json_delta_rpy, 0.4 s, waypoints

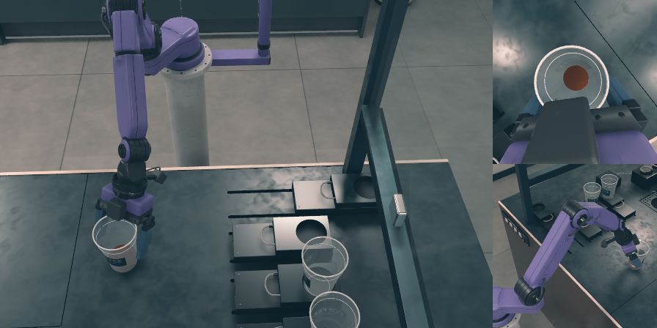R 594 -114 968, 39 -23 -89, -50 -87 0, 94. Camera 1213 103 1942, -64 4 -76, 5 100 1

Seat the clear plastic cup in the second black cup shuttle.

{"arm": {"position": {"x": 0.2, "y": 0.5, "z": 0.2}, "rotation": {"roll": 0.0, "pitch": -0.1, "yaw": 0.1}, "grip": 0.79}}
